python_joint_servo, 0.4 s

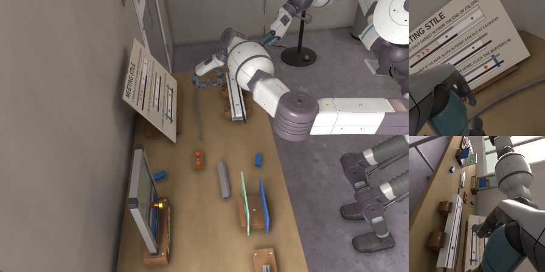R joints 103 103 -52 139 93 -36 -37, 575 -355 203, 69 -14 -71, 35 92 15, 47, tips 22 11 154, 22 104 155, 9 55 93. L joints 134 6 -90 83 62 -85 80, 821 -212 113, 0 0 -100, -100 -4 0, 12, tips 24 -35 133, 26 -81 135, 9 -54 93. Torso joints 291. Base. Camera 810 964 1024, 3 -70 -71, -99 5 -10
right.servo_j([1.797, 1.796, -0.907, 2.426, 1.615, -0.629, -0.638])
right.gripper.move(0.047)
right.move_thumb(0.022, 0.011, 0.154)
right.move_index(0.022, 0.104, 0.155)
right.move_middle(0.009, 0.055, 0.093)
left.servo_j([2.333, 0.104, -1.568, 1.445, 1.076, -1.489, 1.395])
left.gripper.move(0.012)
left.move_thumb(0.024, -0.035, 0.133)
left.move_index(0.026, -0.081, 0.135)
left.move_middle(0.009, -0.054, 0.093)
torso.move(0.291)
base.move(0.000, 0.000, 0.000)

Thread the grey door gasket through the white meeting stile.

right.servo_j([1.800, 1.795, -0.903, 2.426, 1.622, -0.631, -0.640])
right.gripper.move(0.048)
left.servo_j([2.301, -0.100, -1.586, 1.100, 1.057, -1.390, 1.290])
left.move_thumb(0.024, -0.036, 0.134)
left.move_middle(0.008, -0.054, 0.093)
torso.move(0.289)
